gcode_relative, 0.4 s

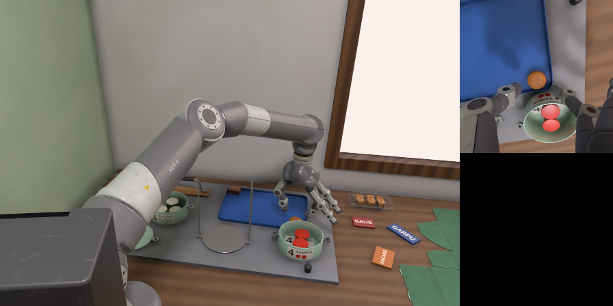R 612 -497 80, 0 0 -100, -49 -87 0, 52, tips 0 -39 176, 30 124 157, 0 36 178, -30 123 159. Base. Camera -344 -183 777, 89 -9 -45, -9 -100 1

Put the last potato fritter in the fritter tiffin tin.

G91 G1 X0.1 Y0.1 Z-26.5 A0.0 B0.0 C0.0 S50.6
M100 (thumb) 0.0 1.3 0.0
M100 (middle) 0.0 -1.1 0.0
